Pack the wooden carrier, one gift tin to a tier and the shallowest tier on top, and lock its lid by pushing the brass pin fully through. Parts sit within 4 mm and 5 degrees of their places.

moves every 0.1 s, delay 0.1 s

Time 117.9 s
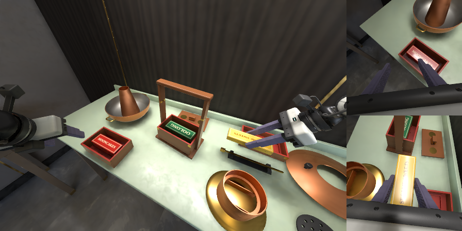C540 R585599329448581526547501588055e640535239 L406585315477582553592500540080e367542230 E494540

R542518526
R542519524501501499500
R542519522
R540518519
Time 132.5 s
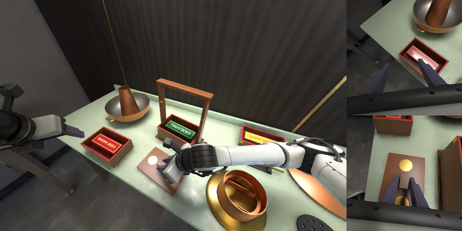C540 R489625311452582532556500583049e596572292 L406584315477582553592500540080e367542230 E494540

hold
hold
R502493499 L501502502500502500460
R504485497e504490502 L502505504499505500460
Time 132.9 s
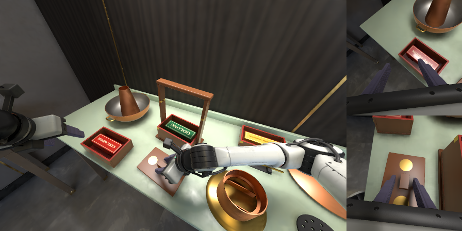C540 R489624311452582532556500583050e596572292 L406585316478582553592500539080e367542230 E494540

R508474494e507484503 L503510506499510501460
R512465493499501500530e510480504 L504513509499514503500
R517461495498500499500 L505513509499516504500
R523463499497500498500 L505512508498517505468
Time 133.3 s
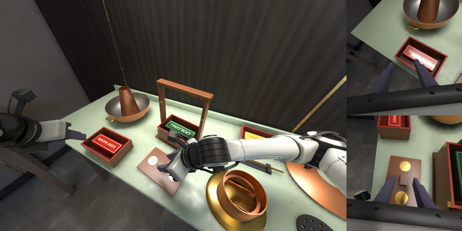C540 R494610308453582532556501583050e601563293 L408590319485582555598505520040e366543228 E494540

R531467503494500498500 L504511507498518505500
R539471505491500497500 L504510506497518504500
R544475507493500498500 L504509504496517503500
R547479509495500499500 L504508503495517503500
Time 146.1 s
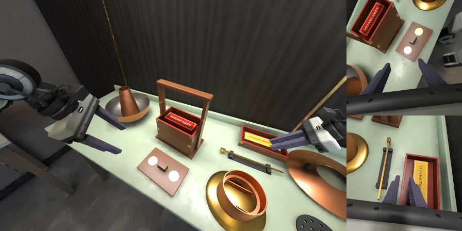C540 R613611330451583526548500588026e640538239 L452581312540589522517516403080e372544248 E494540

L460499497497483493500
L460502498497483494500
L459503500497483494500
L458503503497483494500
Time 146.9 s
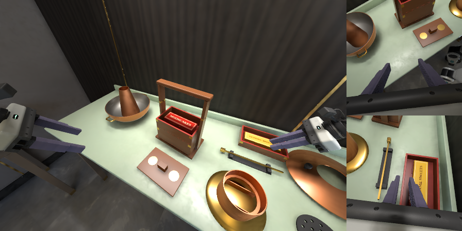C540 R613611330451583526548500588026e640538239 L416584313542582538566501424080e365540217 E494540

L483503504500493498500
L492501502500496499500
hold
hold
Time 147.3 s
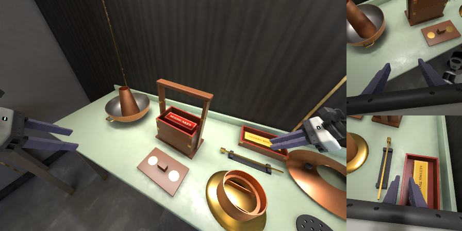C540 R613611330451583526548500588026e640538239 L411585314541582540571500429080e365539215 E494540

hold
hold
R498505501
R496511502
R493519503
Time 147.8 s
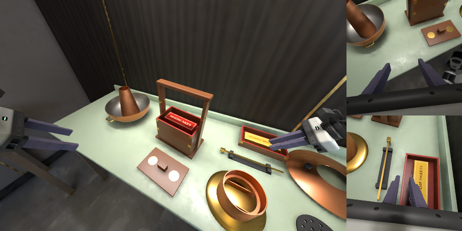C540 R612613330451583526548500588026e640538240 L411585314541582540571500429080e365539215 E494540

R491525504
R491524505501500501500
R493520504
R496514503
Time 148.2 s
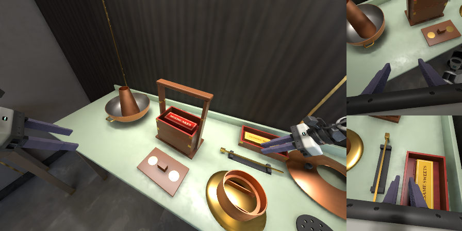C540 R608624332450582527547500588026e639541244 L411585314541582540571500429080e365539215 E494540

R497509502500500499500
R498505501
hold
hold
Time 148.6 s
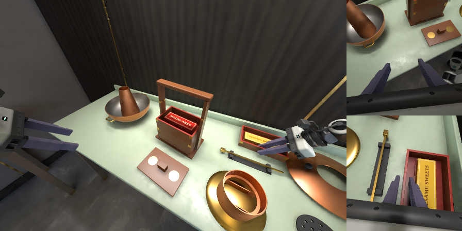C540 R608626333451583527547500588026e639543245 L411585314541582540571500429080e365539215 E494540

R500500500500500500474
hold
hold
hold
hold
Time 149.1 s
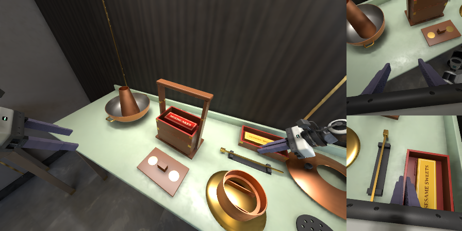C540 R608626333451583527547500588006e639543245 L411585314541582540571500429080e365539215 E494540

hold
R500499500
R500494500
R500488500
R500477501
R500470501
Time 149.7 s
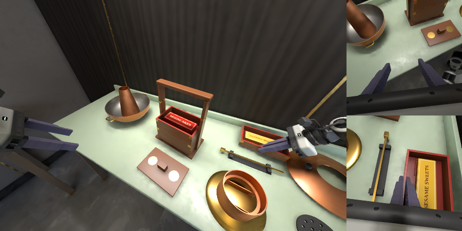C540 R607620332451583526548501588006e639541244 L411585314541582540571500429080e365539215 E494540

R501473500
R500482500
R501491501
hold
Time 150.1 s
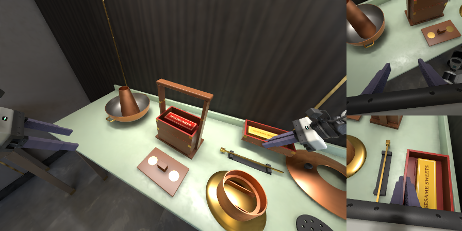C540 R608614332451583526547501588006e640540242 L411585314541582540571500429080e365539215 E494540

R500498500
hold
R500498500
R496494500
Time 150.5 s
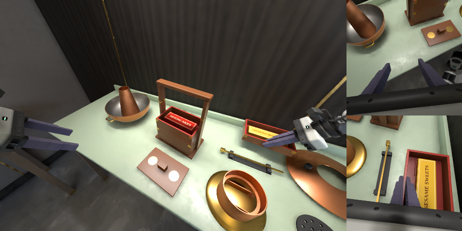C540 R608614332451583526547501588006e640539242 L411585314541582540571500429080e365539215 E494540

R491487498502500500500
R484476496
R478466494501501500500
R474460493
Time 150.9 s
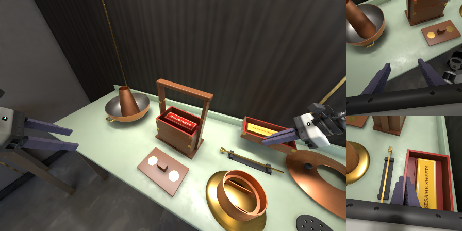C540 R601604331451583527549500587006e640537238 L411585314541582540571500429080e365539215 E494540

R473457491501501500500
R474455490
R475454490
R475455489501500500500
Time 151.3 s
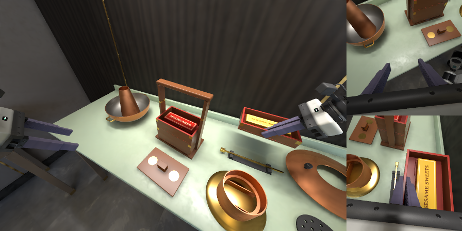C540 R589585326452583528550500587006e640534235 L411585314541582540571500429080e365539215 E494540

R474456488501501500500
R472457487
R470459486501500501500
R468461485
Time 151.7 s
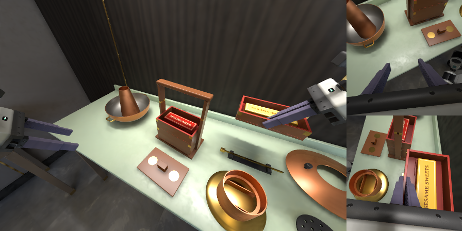C540 R576564319452583529552500586006e640535237 L411585314541582540571500429080e365539215 E494540

R466463485501500501500
R464465485
R461468485
R458471485501500500500e488503543 Le500500501
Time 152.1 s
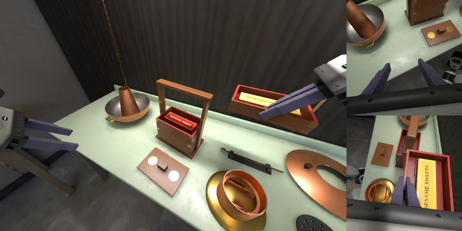C540 R562551313452583529552500585006e638538250 L411585314541582540571500429080e365539215 E494540

R456474485
R455478485
R453482486501500501500
R451486488
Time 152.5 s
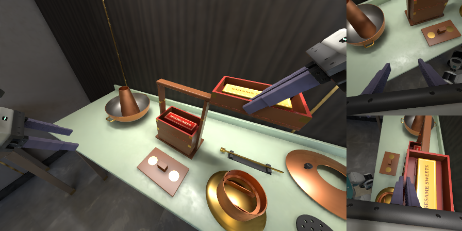C540 R539541306453583530553499585006e628535272 L411585314541582540571500429080e365539215 E494540

R450490489
R450497491
R451505495501500501500
R453515500501501501500
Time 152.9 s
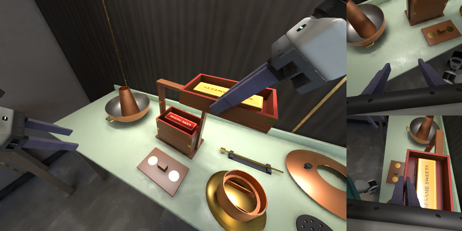C540 R520541302453583530553500585006e612529289 L411585314541582540571500429080e365539215 E494540

R456523504e470498522
R461530509501501500500
R467534513
R472538516501501500500
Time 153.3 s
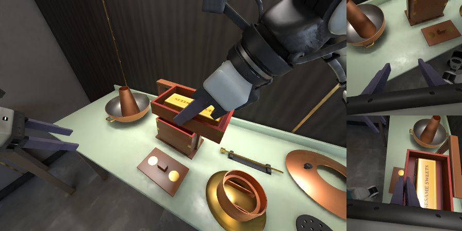C540 R502554305453583531555499584006e599531298 L411585314541582540571500429080e365539215 E494540

R476540519
R478541521501501500500
R480540522501502500500
R482538522
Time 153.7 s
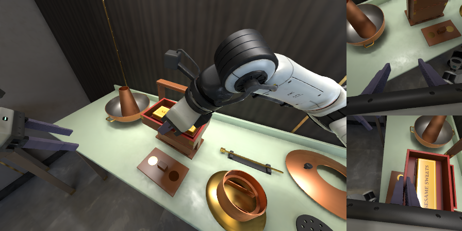C540 R491573314453583532556500583006e593542301 L411585314541582540571500429080e365539215 E494540

R484534521
R490524517501501500500
R495514511
R499506506
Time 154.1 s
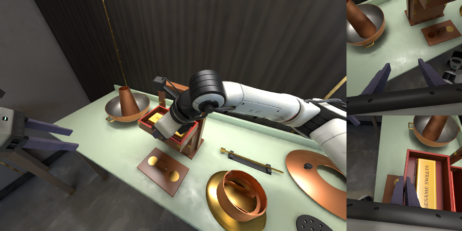C540 R485584321453582532557500582006e589548302 L411585314541582540571500429080e365539215 E494540

hold
hold
R501499500501500499500
R501499501
R503499504
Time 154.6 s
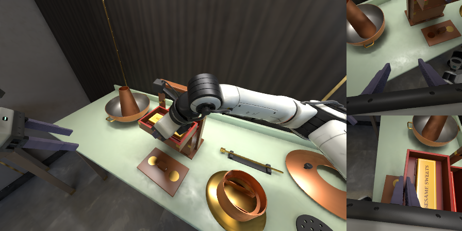C540 R485585321453582532557500582006e589549302 L411585314541582540571500429080e365539215 E494540

R507499509
R512499515500501500500
R515498520499501501500
R515498521499500502500
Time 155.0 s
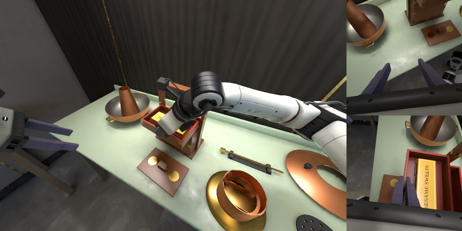C540 R488585326453583531557501582006e593549300 L411585314541582540571500429080e365539215 E494540

R514498519499500502500
R510501513500501501500
R505502507
R502502502
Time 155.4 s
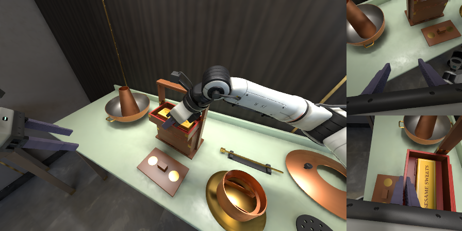C540 R493586334451582530557505582006e597551298 L411585314541582540571500429080e365539215 E494540

R502503500499500500515
R501503499
R500502500500500499500
R500501500500500498500
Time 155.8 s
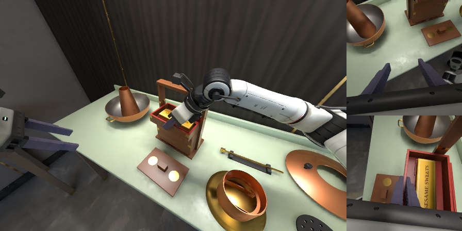C540 R494587334451582529557506582021e597551298 L411585314541582540571500429080e365539215 E494540

hold
R500501500502500498500
R501501500505500497500
R501502501509500494500
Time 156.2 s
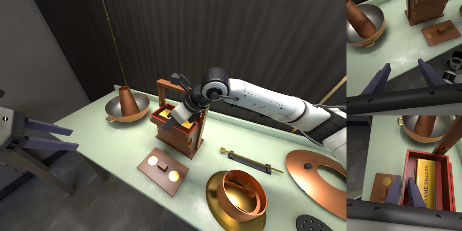C540 R494587334453583531557502582021e596550299 L411585314541582540571500429080e365539215 E494540

R502502502511500492500
R502501504511500492500
R504500506510500493500
R508500510509500494500e500492501
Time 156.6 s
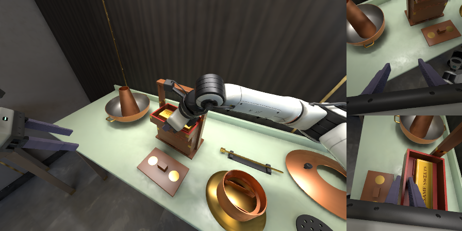C540 R495588335462582544556483581022e593548301 L411585314541582540571500429080e365539215 E494540

R511499515508500494500
R511499515505500496500
R509500512502500498500
R506500508
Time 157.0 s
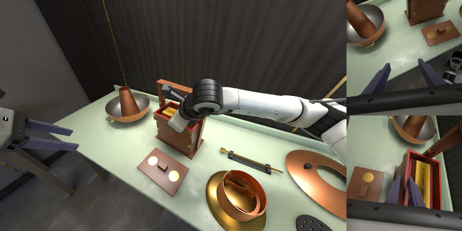C540 R499588341468579552555471579021e595546300 L411585314541582540571500429080e365539215 E494540

R503500504
R501500502
hold
R499500499
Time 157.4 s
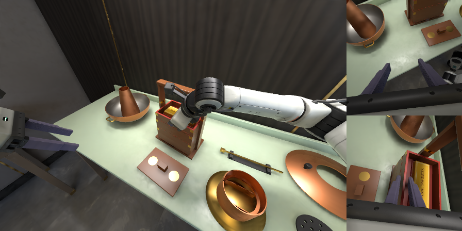C540 R500588343468579552554471579022e595546300 L411585314541582540571500429080e365539215 E494540

R499500498
hold
R499500499
hold
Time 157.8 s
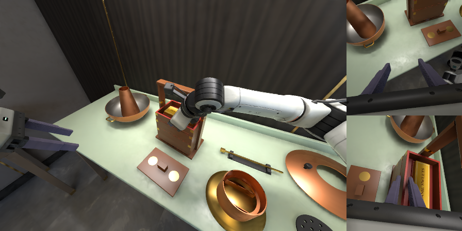C540 R500588342468579552555471578021e595546300 L411585314541582540571500429080e365539215 E494540

hold
R499494498
R497487496
R495480493
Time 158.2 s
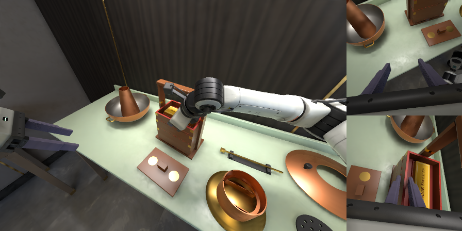C540 R499586342468579552555471578021e594545300 L411585314541582540571500429080e365539215 E494540

R492477489
R486482481
R481488473500500500540
R483492470498501500540
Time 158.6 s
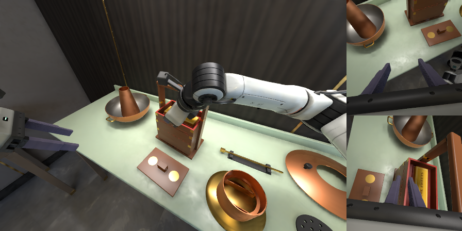C540 R494578335468579552555471578021e588541303 L411585314541582540571500429080e365539215 E494540

R489494470496501499540
R504497472493501498540
R521499475490501498526
R537500480490501499500
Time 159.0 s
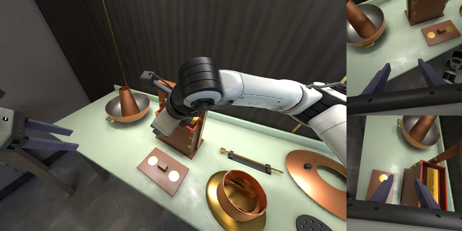C540 R493575322470584546555476580061e586538304 L411585314541582540571500429080e366539215 E494540

R547500484491502501500
R551499488493502502500
R551499491494502503500
R551499498494502503500
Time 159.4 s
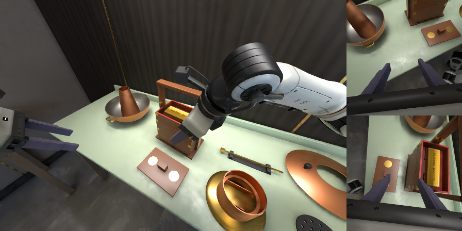C540 R514575315469588537558487581079e608541293 L411585314541582540571500429080e365539215 E494540

R552501504495502503500
R550505510497501503500
R549508514498501503500
R548510517499501504500
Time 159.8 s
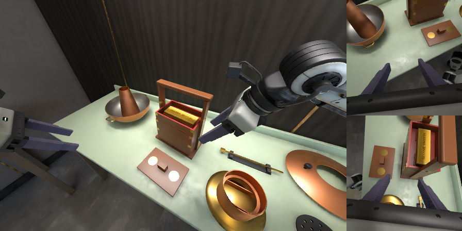C540 R536576318465588532560495580079e628543272 L411585314541582540571500429080e365539215 E494540

R547511518501501504500
R547512518502501505500
R546511518503501505500
R544511517503501504500
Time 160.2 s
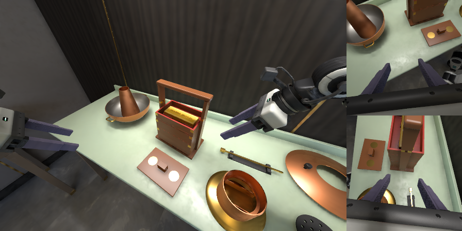C540 R557581326459585533561499579079e638541251 L411585314541582540571500429080e365539215 E494540

R540510515502501503500
R529508511501500502500
R517505506500500501500
R508503502
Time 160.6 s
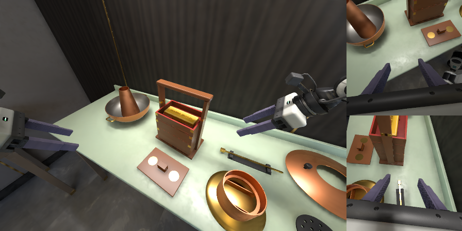C540 R572585332455582535562500579079e639538243 L411585314541582540571500429080e365539215 E494540

hold
hold
hold
R500499501 B496500495
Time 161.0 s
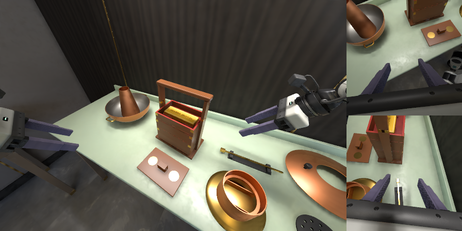C540 R573585332455582536562500579079e639538243 L411585314541582540571500429080e365539215 E494540

B486500482
R501499499 B473501465
R502499497 B462502450
L501499499 B456502441
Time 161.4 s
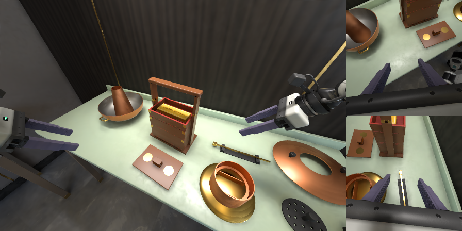C540 R573585332455582535562500579079e639538243 L411585314541582540570499429080e365539215 E494540

B455502440
R500500500 B459502445
B468502457
B480501473
